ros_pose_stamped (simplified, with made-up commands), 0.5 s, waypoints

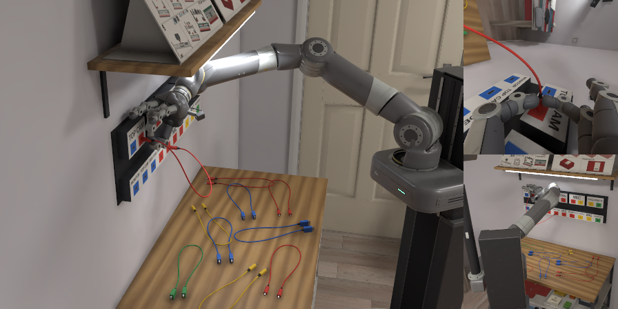R 843 -176 1225, 67 63 -39, 22 34 92, 3, tips 0 -15 158, 30 95 177, 0 12 160, -30 95 177. Base. Camera 1163 1233 1852, -34 -84 -42, -93 37 1
pose: {position: {x: 0.8430, y: -0.1764, z: 1.2255}, orientation: {x: 0.292, y: 0.782, z: 0.495, w: 0.243}}
gripper: {position: 0.0035}
thumb: {thumb_x: 0.0000, thumb_y: -0.0148, thumb_z: 0.1583}
index: {index_x: 0.0303, index_y: 0.0948, index_z: 0.1766}
middle: {middle_x: 0.0000, middle_y: 0.0119, middle_z: 0.1598}
ring: {ring_x: -0.0303, ring_y: 0.0949, ring_z: 0.1766}
base: {forward: 0.0000, left: 0.0000, turn_left: 0.000}

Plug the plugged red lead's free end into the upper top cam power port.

pose: {position: {x: 0.8414, y: -0.1760, z: 1.2264}, orientation: {x: 0.293, y: 0.781, z: 0.495, w: 0.244}}
gripper: {position: 0.0176}
thumb: {thumb_x: 0.0000, thumb_y: -0.0245, thumb_z: 0.1587}
index: {index_x: 0.0303, index_y: 0.1038, index_z: 0.1726}
middle: {middle_x: 0.0000, middle_y: 0.0207, middle_z: 0.1600}
ring: {ring_x: -0.0303, ring_y: 0.1028, ring_z: 0.1726}
base: {forward: -0.0003, left: 0.0000, turn_left: 0.000}
